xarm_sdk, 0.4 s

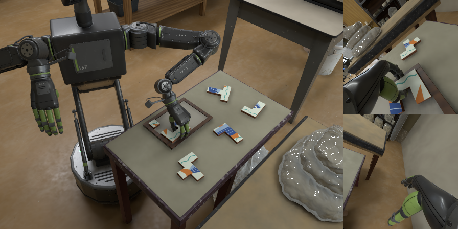R 448 -156 315, 0 0 -100, 100 0 0, 96, tips 15 -12 123, 21 106 124, 4 106 125, -13 107 122, -28 104 102. L 397 296 28, 7 3 -100, -90 -43 -7, 33, tips 15 -21 124, 23 -69 125, 6 -69 125, -10 -42 56, -22 -42 51. Base. Camera 1179 -30 1006, -66 24 -71, 32 95 3
right.set_servo_cartesian([448.1, -156.3, 315.1, -179.9, 0.1, 89.9])
right.set_gripper_position(850)
right.move_thumb(15.0, -12.0, 123.1)
right.move_index(21.1, 105.7, 124.2)
right.move_middle(3.9, 106.3, 125.3)
right.move_ring(-12.5, 106.7, 121.6)
right.move_little(-28.1, 104.4, 102.2)
left.set_servo_cartesian([397.2, 296.5, 28.2, -175.7, 0.0, -64.6])
left.set_gripper_position(289)
left.move_thumb(14.9, -21.2, 124.4)
left.move_index(23.4, -68.8, 125.4)
left.move_middle(6.0, -68.8, 124.9)
left.move_ring(-10.0, -42.2, 56.1)
left.move_little(-21.9, -41.8, 51.0)
base.move(0.0, 0.0, 0.0)

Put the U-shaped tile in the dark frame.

right.set_servo_cartesian([448.2, -156.2, 315.0, -179.9, 0.1, 89.9])
left.set_servo_cartesian([396.7, 295.4, 27.4, -175.8, 0.0, -64.6])
left.set_gripper_position(171)
left.move_thumb(13.9, -21.2, 124.4)
left.move_index(23.4, -67.7, 125.4)
left.move_middle(6.0, -67.8, 124.9)
left.move_ring(-10.4, -41.7, 56.7)
left.move_little(-21.2, -40.9, 51.6)
base.move(0.1, -0.2, 0.0)
